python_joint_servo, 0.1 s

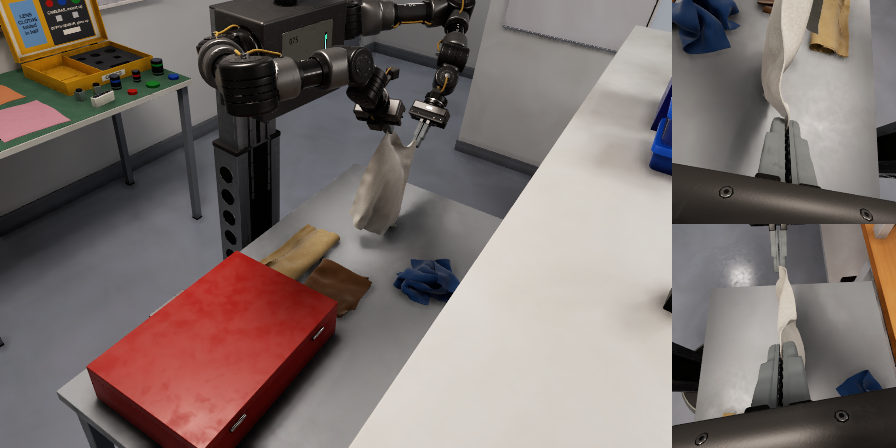R joints 106 38 -94 121 -45 17 80, 446 -53 353, -4 67 -74, 97 20 13, 2. L joints 100 56 -118 126 -29 8 -109, 426 169 218, 4 -69 -72, -100 -5 0, 2. Torso joints 795. Base. Camera 1027 -1113 941, -45 66 -60, 80 60 7
right.servo_j([1.843, 0.666, -1.648, 2.117, -0.780, 0.297, 1.399])
right.gripper.move(0.002)
left.servo_j([1.747, 0.973, -2.066, 2.208, -0.509, 0.133, -1.894])
left.gripper.move(0.002)
torso.move(0.795)
base.move(0.000, 0.000, 0.000)

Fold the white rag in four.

right.servo_j([1.759, 0.746, -1.629, 2.165, -0.697, 0.262, 1.409])
right.gripper.move(0.003)
left.servo_j([1.853, 0.948, -2.064, 2.256, -0.639, 0.128, -1.797])
left.gripper.move(0.000)
